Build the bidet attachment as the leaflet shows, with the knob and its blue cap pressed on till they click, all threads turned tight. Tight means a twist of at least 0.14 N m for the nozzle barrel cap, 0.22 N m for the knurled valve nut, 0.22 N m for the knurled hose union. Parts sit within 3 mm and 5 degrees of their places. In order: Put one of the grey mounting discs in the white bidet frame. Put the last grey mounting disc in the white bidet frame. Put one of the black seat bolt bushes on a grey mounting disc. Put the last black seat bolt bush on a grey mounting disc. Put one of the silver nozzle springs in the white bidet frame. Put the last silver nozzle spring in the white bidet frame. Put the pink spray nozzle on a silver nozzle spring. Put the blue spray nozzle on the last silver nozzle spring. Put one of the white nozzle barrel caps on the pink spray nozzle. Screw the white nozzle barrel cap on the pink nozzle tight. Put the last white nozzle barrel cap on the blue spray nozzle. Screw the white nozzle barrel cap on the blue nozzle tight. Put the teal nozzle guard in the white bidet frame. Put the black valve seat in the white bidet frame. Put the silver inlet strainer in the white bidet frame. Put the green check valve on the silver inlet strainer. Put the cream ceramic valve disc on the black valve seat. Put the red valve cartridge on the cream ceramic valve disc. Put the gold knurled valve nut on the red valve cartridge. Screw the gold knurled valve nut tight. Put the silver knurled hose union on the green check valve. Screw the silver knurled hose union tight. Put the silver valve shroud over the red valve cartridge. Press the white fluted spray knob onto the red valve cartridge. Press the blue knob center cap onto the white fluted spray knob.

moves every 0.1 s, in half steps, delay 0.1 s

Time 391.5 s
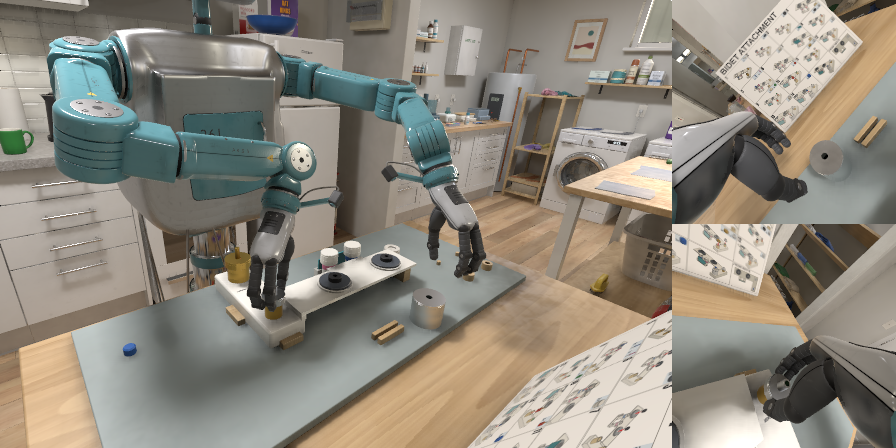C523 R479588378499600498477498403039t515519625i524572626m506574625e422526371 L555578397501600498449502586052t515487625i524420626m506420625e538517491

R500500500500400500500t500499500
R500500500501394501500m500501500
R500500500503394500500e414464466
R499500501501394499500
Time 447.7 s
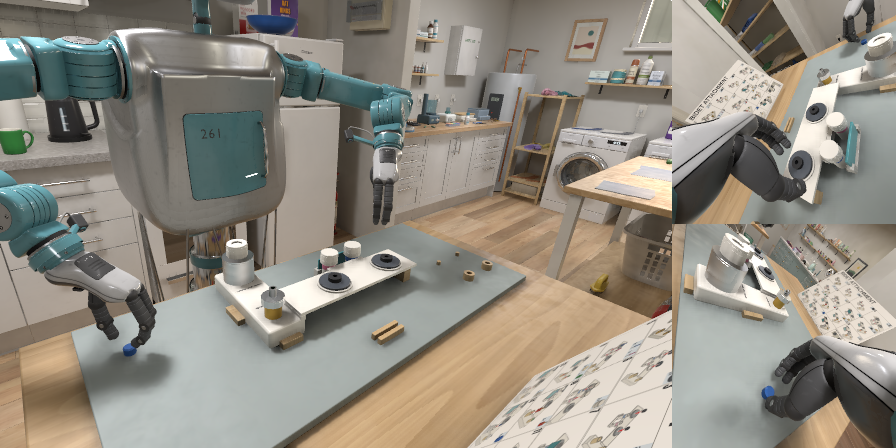C523 R426597362504600499599496483030t515524624i524569625m506569626e339512374 L527571433500600498498502600048t515485624i524422625m507422625e543521531

L552518519500512500500
L531516512
L514510506501502499500
hold
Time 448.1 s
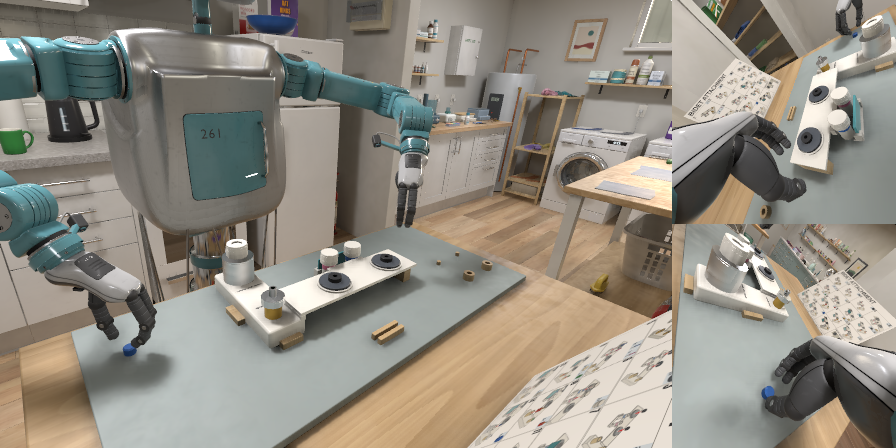C523 R426597362503600499598496483030t515524624i524569625m506569626e339512374 L542574439499600498508502600048t515485624i524422625m507422625e542521535

L500502500
hold
hold
hold
R500510500
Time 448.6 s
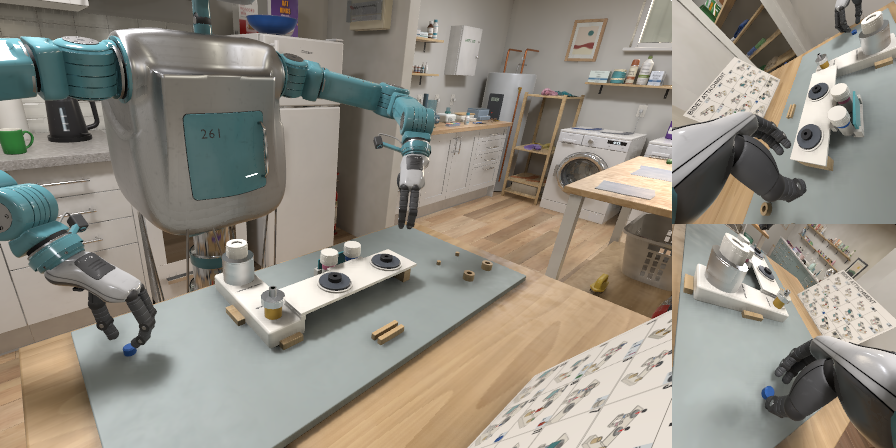C523 R426597362503600499599496483030t515524624i524569625m506569626e339512374 L542575439500600498508502600048t515485624i524422625m507422625e542521535

R500518500
R500518500
R500512500
R500512500
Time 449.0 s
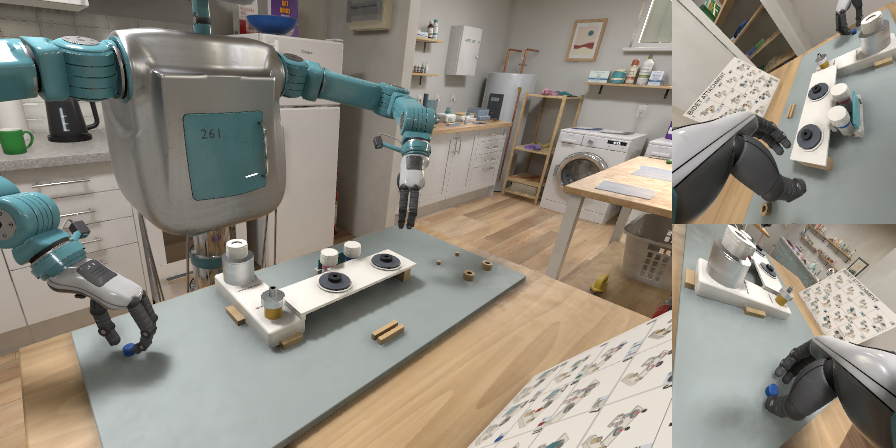C523 R426600362503600499599496483030t515524624i524569625m506569626e341513373 L542575439500600499508501600048t515485624i524422625m507422625e542521535

R500512500
R500510500
R500506500
hold
